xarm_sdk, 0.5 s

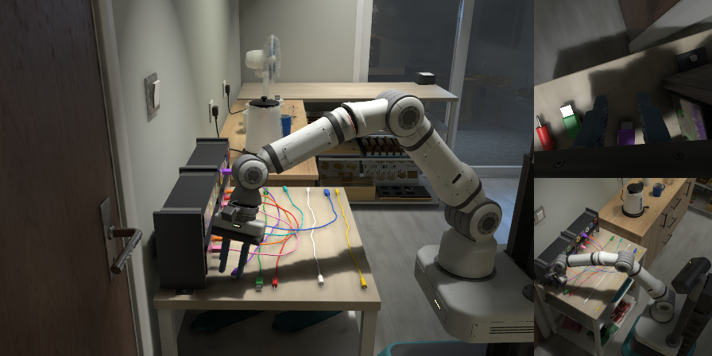R 702 229 51, 20 20 -96, 95 -26 15, 30. Base. Camera 637 1154 624, -2 -93 -36, -100 2 -1
arm.set_servo_cartesian([701.9, 229.2, 50.8, 171.4, -14.4, 76.7])
arm.set_gripper_position(231)
base.move(0.0, 0.0, 0.0)

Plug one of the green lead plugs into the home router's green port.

arm.set_servo_cartesian([646.8, 207.1, 57.0, 176.8, -23.6, 84.5])
arm.set_gripper_position(193)
